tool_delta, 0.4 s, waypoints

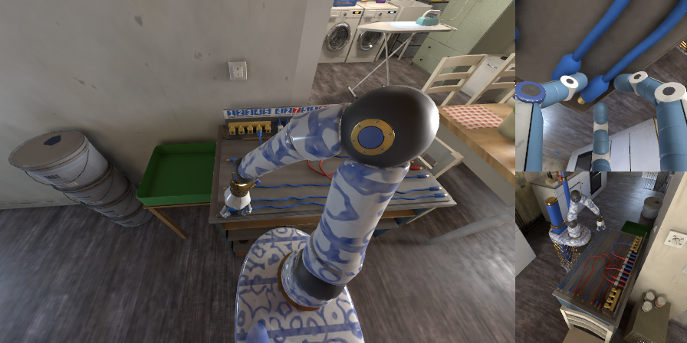R -91 620 282, -22 98 -1, 21 3 -98, 34, tips 0 -25 146, 20 13 145, -23 13 146. Base. Head -4 53. Camera 652, 0 80 60, 100 0 0

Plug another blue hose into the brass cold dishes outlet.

R500500503500499500493t500505500i499498502m504498500 B500500500
